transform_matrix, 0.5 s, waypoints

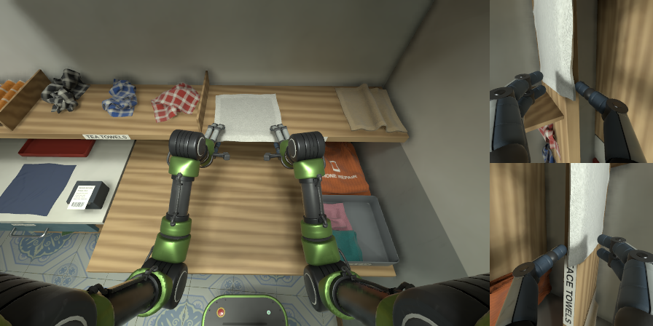R 637 -114 358, 86 23 -46, 44 12 89, 45, tips 0 -16 146, 12 47 146, -12 47 146. L 639 96 359, 85 -27 -46, -44 14 -89, 45, tips 0 14 146, 12 -50 147, -12 -47 146. Base. Head 0 54. Camera 107 0 968, 58 0 -82, 0 -100 0
right matrix: -0.261 0.439 0.860 0.637 0.965 0.121 0.231 -0.114 -0.002 0.890 -0.455 0.358; gripper: 0.045; thumb: 0.000 -0.016 0.146; index: 0.012 0.047 0.146; middle: -0.012 0.047 0.146
left matrix: -0.304 -0.436 0.847 0.639 -0.953 0.138 -0.271 0.096 0.001 -0.889 -0.457 0.359; gripper: 0.045; thumb: 0.000 0.014 0.146; index: 0.012 -0.050 0.147; middle: -0.012 -0.047 0.146
base: 0.000 0.000 0.000
head: -0.001 0.951

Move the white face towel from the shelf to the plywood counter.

right matrix: -0.261 0.439 0.860 0.641 0.965 0.121 0.231 -0.114 -0.003 0.890 -0.455 0.365; gripper: 0.036; thumb: 0.000 -0.006 0.146; index: 0.012 0.046 0.146; middle: -0.012 0.046 0.146
left matrix: -0.304 -0.436 0.847 0.643 -0.953 0.138 -0.271 0.094 0.001 -0.889 -0.458 0.365; gripper: 0.035; thumb: 0.000 0.003 0.146; index: 0.012 -0.049 0.146
head: 0.000 0.951
